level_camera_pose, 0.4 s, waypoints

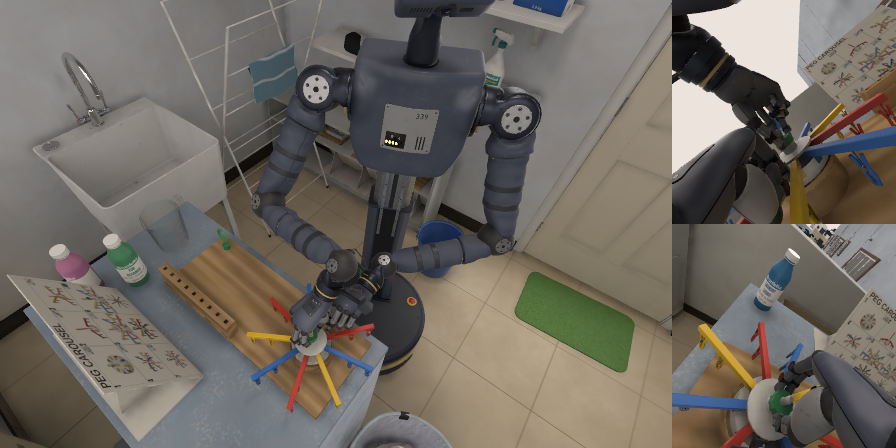R -42 880 385, 0 100 -1, -76 0 -65, 24, tips 10 27 124, 24 64 125, 6 68 125, -10 40 58, -22 40 52. L 3 917 427, -43 76 -49, 50 65 57, 0, tips 21 -44 80, 17 -48 125, 6 -44 75, -10 -40 66, -22 -39 60. Base. Camera 1003, 2 76 65, 100 -2 0
R490720346500600499424500435024t500500500i500500500m500500500r500500500l500500500 L501729357457576451550565557000t500500500i500500500m500500500r500500500l500500500 B500500500

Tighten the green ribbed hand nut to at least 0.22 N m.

R489721347501600500424500435019t500499500i500501500m499500500r500501500 L501731356458577452551564558000i500502499r500500501l500501500
